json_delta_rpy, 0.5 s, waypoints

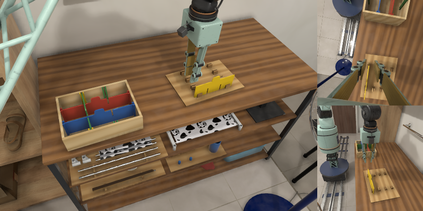R 484 -714 154, -1 3 -100, 100 7 -1, 32. Camera -143 -349 784, 61 -23 -76, -33 -94 2

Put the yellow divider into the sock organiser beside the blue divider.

{"arm": {"position": {"x": 6.5, "y": -124.7, "z": -25.8}, "rotation": {"roll": -1.7, "pitch": -0.3, "yaw": 0.6}}}
